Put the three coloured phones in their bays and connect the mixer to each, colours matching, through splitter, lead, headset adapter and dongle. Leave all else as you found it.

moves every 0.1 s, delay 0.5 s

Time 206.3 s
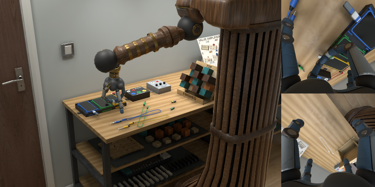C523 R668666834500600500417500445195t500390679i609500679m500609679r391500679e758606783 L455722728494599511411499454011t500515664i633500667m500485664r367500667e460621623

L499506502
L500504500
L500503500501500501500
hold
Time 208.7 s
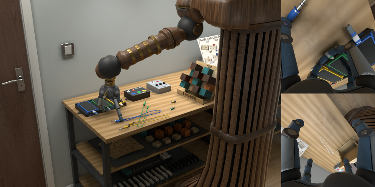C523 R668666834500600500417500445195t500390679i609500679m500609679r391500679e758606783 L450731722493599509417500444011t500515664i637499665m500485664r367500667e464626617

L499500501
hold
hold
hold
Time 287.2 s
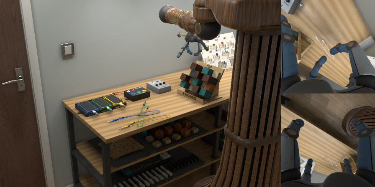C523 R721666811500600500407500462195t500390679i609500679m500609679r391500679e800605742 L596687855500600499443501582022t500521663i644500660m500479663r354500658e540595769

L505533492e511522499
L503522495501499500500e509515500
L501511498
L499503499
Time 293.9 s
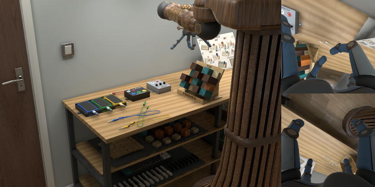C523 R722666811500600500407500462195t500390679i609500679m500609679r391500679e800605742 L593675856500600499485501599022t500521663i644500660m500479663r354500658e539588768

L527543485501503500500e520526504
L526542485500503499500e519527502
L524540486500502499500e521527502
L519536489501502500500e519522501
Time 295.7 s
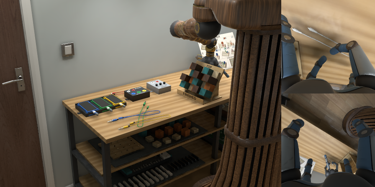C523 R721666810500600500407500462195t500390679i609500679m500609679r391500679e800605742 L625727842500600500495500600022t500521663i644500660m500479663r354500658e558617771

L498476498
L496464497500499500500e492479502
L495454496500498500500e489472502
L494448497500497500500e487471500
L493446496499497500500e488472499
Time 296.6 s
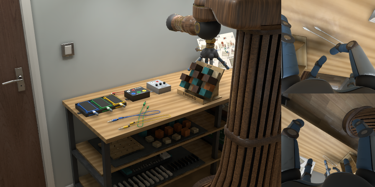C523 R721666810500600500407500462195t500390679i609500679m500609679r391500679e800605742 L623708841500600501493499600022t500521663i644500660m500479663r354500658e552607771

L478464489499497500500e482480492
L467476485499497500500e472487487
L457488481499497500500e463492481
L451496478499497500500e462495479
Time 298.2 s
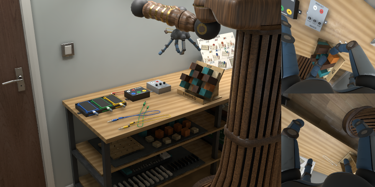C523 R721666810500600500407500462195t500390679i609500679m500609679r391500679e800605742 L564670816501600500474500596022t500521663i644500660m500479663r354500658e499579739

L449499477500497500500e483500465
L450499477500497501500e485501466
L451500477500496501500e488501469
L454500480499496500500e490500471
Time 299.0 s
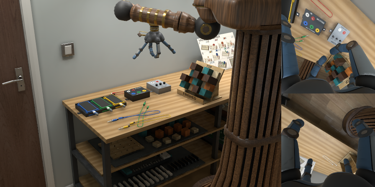C523 R721666810500600500407500462195t500390679i609500679m500609679r391500679e800605742 L519670797500600501464500593022t500521663i644500660m500479663r354500658e478577705

L538500536500497501500e518503547
L540499537500497501500e522502550
L540499536500497500500e523504546
L539499536501497500500e525504544
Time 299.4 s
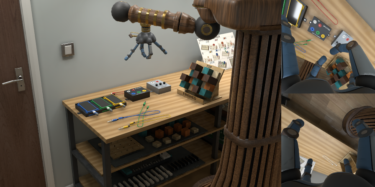C523 R721666810500600500407500462195t500390679i609500679m500609679r391500679e800605742 L509670795501600500459500591022t500521663i644500660m500479663r354500658e475577697

L539499536501497500500e527506543
L539499536501497500500e530506543
L539499536501497500500e532506541
L538499536501497500500e534507539
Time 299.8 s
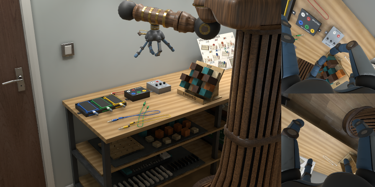C523 R721666811500600500407500462195t500390679i609500679m500609679r391500679e800605742 L525670812500600499455501589022t500521663i644500660m500479663r354500658e482578715

L539499536501496500500e537507538
L540499535501497500500e540507537
L542499531501497500500e541506534
L544499526502497500500e540507531
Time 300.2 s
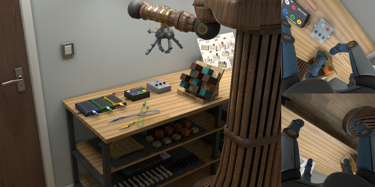C523 R721666810500600500407500462195t500390679i609500679m500609679r391500679e800605742 L543670828500600499451501587022t500521663i644500660m500479663r354500658e495580734

L546499522502497500500e539506526
L548500519501497500500e542507525
L546504515501497500500e540508522
L541511510501497500500e535509517
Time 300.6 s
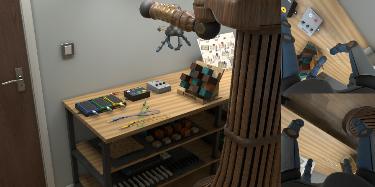C523 R721666811500600500407500462195t500390679i609500679m500609679r391500679e800605742 L561670845500600499446501584022t500521663i644500660m500479663r354500658e511583751

L530525502501497500500
L521536496501497500500
L513545491501497500500e508525502
L510550487501497499500e505526502
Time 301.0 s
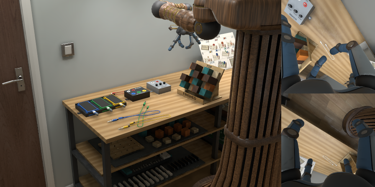C523 R721666810500600500407500462195t500390679i609500679m500609679r391500679e800605742 L583671855500600499442501581022t500521663i644500660m500479663r354500658e529585763

L510551486501497499500e506527501
L511552487501497500500e509531501
L511549488501497500500e511529501
L509550487500497500500e511531500
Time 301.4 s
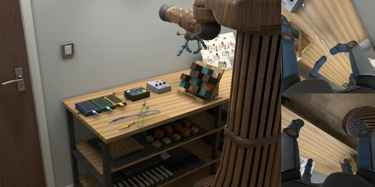C523 R721666811500600500407500462195t500390679i609500679m500609679r391500679e800606742 L595683856500600499438500578022t500521663i644500660m500479663r354500658e540591769

L507542490501497500500e511526500
L505534493501498500500e511521499
L503521495
L501511497
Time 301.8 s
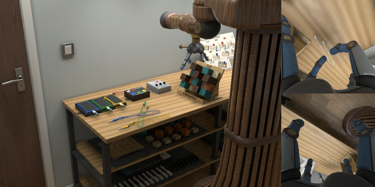C523 R721666810500600500407500462195t500390679i609500679m500609679r391500679e800605742 L600707850500600500434500575022t500521663i644500660m500479663r354500658e542603769

L499504498
hold
hold
hold
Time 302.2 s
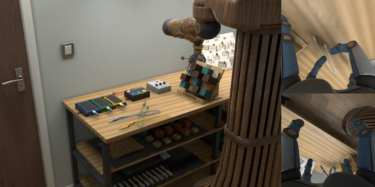C523 R721666811500600500407500462195t500390679i609500679m500609679r391500679e800605742 L603725847500600500432500573022t500521663i644500660m500479663r354500658e546614768

hold
hold
hold
L500497499
L499493499
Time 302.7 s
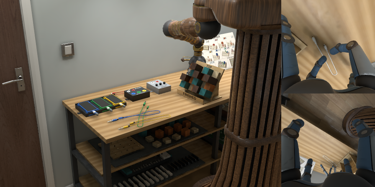C523 R721666810500600500407500462195t500390679i609500679m500609679r391500679e800605742 L603727847500600500432500573022t500521663i644500660m500479663r354500658e546616768

L499485498
L498476498
L497464497e492480501
L496454497e490472501
L495448496e489471500
L494445496e488472498
L493444496e490472498
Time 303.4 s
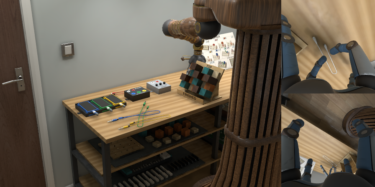C523 R721666811500600500407500462195t500390679i609500679m500609679r391500679e800605742 L603724847500600500432500573022t500521663i644500660m500479663r354500658e545614768

L494445495e492470498
L492447494e492470496
L489452493e491475495
L480464487e483481490
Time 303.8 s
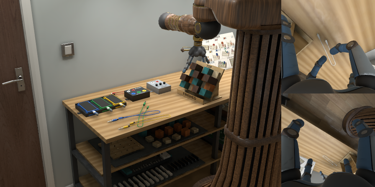C523 R721666810500600500407500462195t500390679i609500679m500609679r391500679e800605742 L602705846500600501432499573022t500521663i644500660m500479663r354500658e539602768

L470476482e474486484
L459489477e467493479
L453497472e463498475
L451499471e463498472
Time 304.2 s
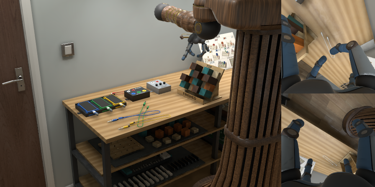C523 R721666811500600500407500462195t500390679i609500679m500609679r391500679e800605742 L599681844500600501432499573022t500521663i644500660m500479663r354500658e532588765

L452499471e466496471
L453500471e468498470
L453500472e470498469
L452500472e471499467
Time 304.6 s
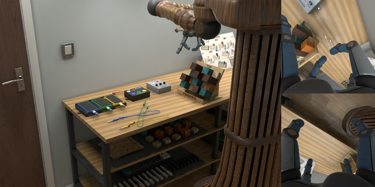C523 R721666810500600500407500462195t500390679i609500679m500609679r391500679e800605742 L587670837500600501432499573022t500521663i644500660m500479663r354500658e520581758

L452500471e473498466
L452499471e475498465
L452499472e477498464
L453499472e479499464
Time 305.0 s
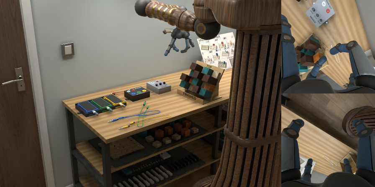C523 R721666810500600500407500462195t500390679i609500679m500609679r391500679e800605742 L565670825500600501432499573022t500521663i644500660m500479663r354500658e502579743

L453500471e481499464
L453500471e483500464
L453500472e485500464
L457500475e489499470
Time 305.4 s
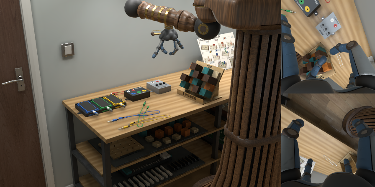C523 R721666810500600500407500462195t500390679i609500679m500609679r391500679e800605742 L544670813500600501432500573022t500521663i644500660m500479663r354500658e489577726

L464499481e492499476
L483499495
L504500510
L523500525
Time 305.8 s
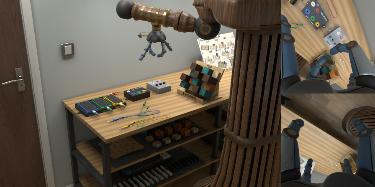C523 R721666810500600500407500462195t500390679i609500679m500609679r391500679e800605742 L523670801500600501432500573022t500521663i644500660m500479663r354500658e479576708

L535499534e516503543
L540499537e521501549
L540498537e523504548
L539498536e524506545
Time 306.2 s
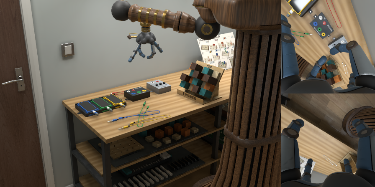C523 R721666810500600500407500462195t500390679i609500679m500609679r391500679e800605742 L508670794501600501432500573022t500521663i644500660m500479663r354500658e475576697

L539499536e526506543
L539499536e529506543
L539500536e531507541
L538500536e534508541
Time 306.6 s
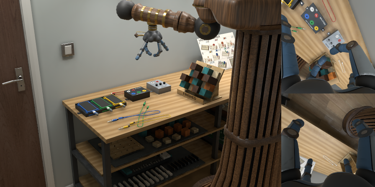C523 R721666811500600500407500462195t500390679i609500679m500609679r391500679e800605742 L522670808500600500432501573022t500521663i644500660m500479663r354500658e482577714

L538499536e536508539
L540498535e538508537
L541499533e541507536
L543500528e541506532
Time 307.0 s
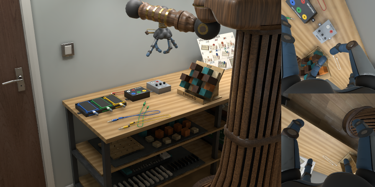C523 R721666810500600500407500462195t500390679i609500679m500609679r391500679e800605742 L539670825500600499432501573022t500521663i644500660m500479663r354500658e494579733

L546499523e540507528
L548499520e541507526
L547501517e541506523
L542509511e537510520
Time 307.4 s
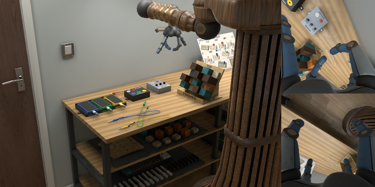C523 R721666811500600500407500462195t500390679i609500679m500609679r391500679e800605742 L557670841500600499432501573022t500521663i644500660m500479663r354500658e509582750

L535519504e528515514
L525532497e517520508
L517542490e510524505
L513548486e506526502
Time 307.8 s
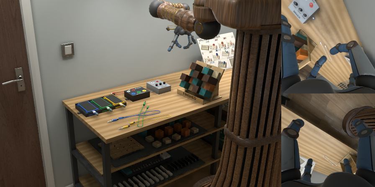C523 R721666811500600500407500462195t500390679i609500679m500609679r391500679e800605742 L578670853500600499432501573022t500521663i644500660m500479663r354500658e527584762

L512550485e505529501
L512550485e507530501
L512548486e509529501
L509540489e510523501
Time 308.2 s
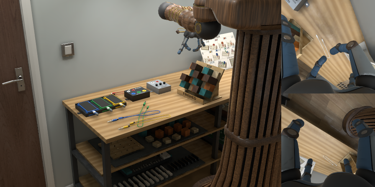C523 R722666811500600500407500462195t500390679i609500679m500609679r391500679e800605742 L594679856500600499432500573022t500521663i644500660m500479663r354500658e539590768

L506534491e509521500
L502521495e507514500
L501511497
L500504498
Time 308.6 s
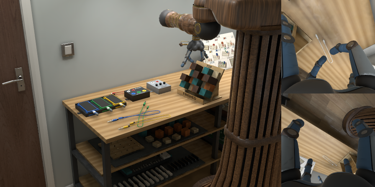C523 R721667810500600500407500462195t500390679i609500679m500609679r391500679e800606742 L600702850500600499432500573022t500521663i644500660m500479663r354500658e541602769

hold
hold
hold
hold
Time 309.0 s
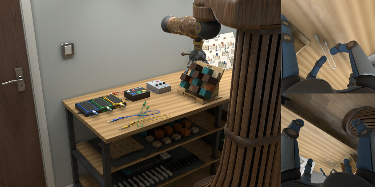C523 R721666810500600500407500462195t500390679i609500679m500609679r391500679e800605742 L603717847500600500432500573022t500521663i644500660m500479663r354500658e544610768

hold
L499496499
L499493498
L499485498
L498476498
L496464497500501500500e493480500
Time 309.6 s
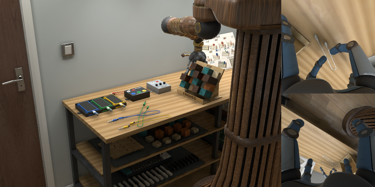C523 R721666810500600500407500462195t500390679i609500679m500609679r391500679e800605742 L603718847500600500432500573022t500521663i644500660m500479663r354500658e544610768

L496455496e492474500
L494448495500501500500e489471498
L493446495499502500500e490472497
L492446495499502500500e491472496
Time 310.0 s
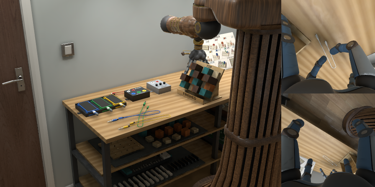C523 R721666811500600500407500462195t500390679i609500679m500609679r391500679e800605742 L603713847500600500432500573022t500521663i644500660m500479663r354500658e543609768

L491448494499502499500e490474495
L484457490499502499500e486476492
L475469484499502500500
L465483478499502500500
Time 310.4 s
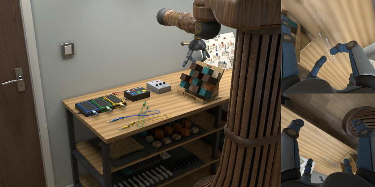C523 R721666810500600500407500462195t500390679i609500679m500609679r391500679e800605742 L601693845500600501433499574022t500521663i644500660m500479663r354500658e537597767

L457492475499502500500e465494477
L452498472499502500500e464494474
L452500471499502500500e464496471
L453500471499502500500e465499469
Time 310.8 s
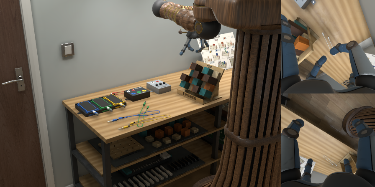C523 R721667810500600500407500462195t500390679i609500679m500609679r391500679e800605742 L595673842500600501435500576022t500521663i644500660m500479663r354500658e530584764

L453499472500502500500e468498469
L453500472499502500500e470499468
L452500471499502500500e472499467
L452500472e474498466
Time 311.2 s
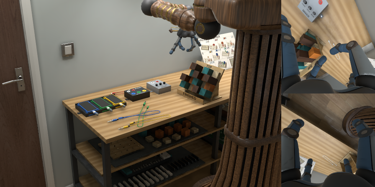C523 R721666810500600500407500462195t500390679i609500679m500609679r391500679e800605742 L576670832500600501438500578022t500521663i644500660m500479663r354500658e513579753

L452500472499502500500e476498465
L452499471e478497464
L453499471500502500500e479500463
L453499472500502500500e481500463
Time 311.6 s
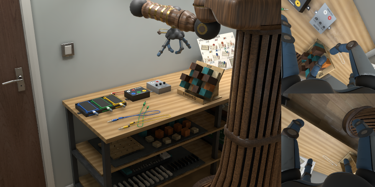C523 R721666810500600500407500462195t500390679i609500679m500609679r391500679e800605742 L555670820500600500441500580022t500521663i644500660m500479663r354500658e497578737

L453500472e484499464
L454500472499502501500e486500465
L458500475e489502470
L472500487500502500500e495501485
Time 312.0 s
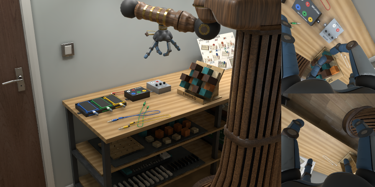C523 R721666810500600500407500462195t500390679i609500679m500609679r391500679e800606742 L534670808500600500443500582022t500521663i644500660m500479663r354500658e485576720

L490500500500502500500
L512499517
L529499530500502501500e513503538
L538499536e518502546
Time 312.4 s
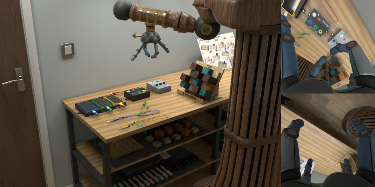C523 R721666810500600500407500462195t500390679i609500679m500609679r391500679e800606742 L513670796500600500446500584022t500521663i644500660m500479663r354500658e477576702

L539499537500502500500e521505548
L539499536500502500500e522507545
L539498535501502500500e525506545
L539499536501502500500e527504542
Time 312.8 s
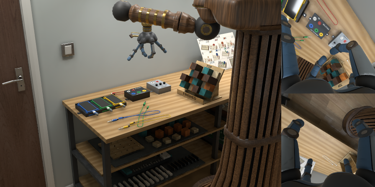C523 R721666810500600500407500462195t500390679i609500679m500609679r391500679e800605742 L512670799501600500448500585022t500521663i644500660m500479663r354500658e476577701

L539500536501502500500e530508543
L539499536501502500500e532507541
L538499536501502500500e534507539
L538499535501502500500e537508539
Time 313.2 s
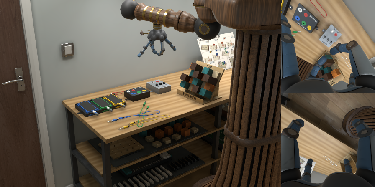C523 R721666811500600500407500462195t500390679i609500679m500609679r391500679e800605742 L530670816500600499450501587022t500521663i644500660m500479663r354500658e485578720

L540499534501502500500e539507536
L542499531502502500500e540507534
L544499527502502500500e540509531
L546498522501502500500e541507528
